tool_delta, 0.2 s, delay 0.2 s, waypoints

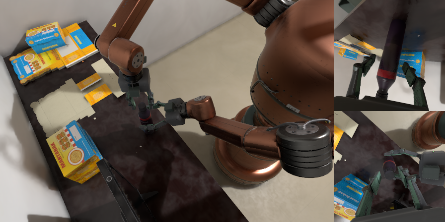R -131 697 420, 0 100 -1, 100 0 0, 55. L -128 802 418, -86 50 12, -14 0 -99, 85. Camera 936, -4 87 49, 100 5 0

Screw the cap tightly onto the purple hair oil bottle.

R500502469500500501500 L500499468500500499500
